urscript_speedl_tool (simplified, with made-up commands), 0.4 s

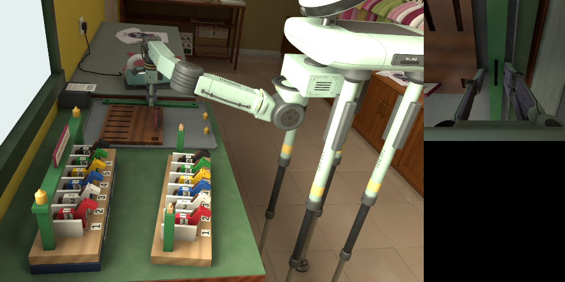R -203 652 1428, 0 100 0, -12 0 99, 38. Base. Camera 1524, 5 50 86, 99 -10 0

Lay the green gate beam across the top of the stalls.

speedl(in_tool([0.000, 0.000, 0.012, 0.00, 0.00, 0.00]), a=5)
rq_move(174)
set_base([0.000, 0.000, 0.000])
